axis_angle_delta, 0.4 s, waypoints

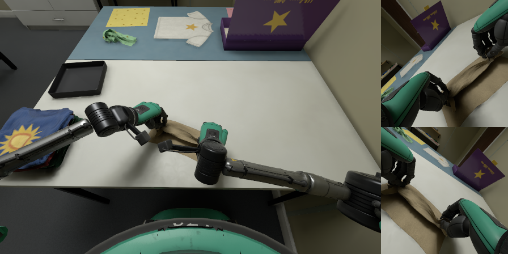R 366 -47 821, 16 1 -99, 96 -23 15, 0, tips 16 50 121, 21 61 126, 4 58 124, -13 56 122, -28 58 109. L 433 110 818, 10 -13 -99, -82 55 -15, 0, tips 18 -54 118, 21 -61 124, 5 -40 121, -13 -49 122, -27 -51 110. Base. Head 0 51. Camera 121 0 1298, 54 0 -84, 0 -100 0

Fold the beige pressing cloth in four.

right position: -0.6 0.3 0.9; rotation: -0.01 0.22 0.98 1.9; thumb: 0.3 1.9 -1.1; index: -0.1 -1.7 -0.6; middle: 0.1 -0.4 -0.1; ring: 0.0 0.0 0.0; little: 0.0 0.1 0.0
left position: -0.3 0.1 0.8; rotation: -0.05 0.25 -0.97 1.8; thumb: 0.1 -1.0 -0.6; index: -0.1 1.3 -0.5; middle: 0.0 0.1 0.0; ring: 0.0 0.0 0.0; little: 0.0 -0.1 0.0
base: 0.0 0.0 0.0
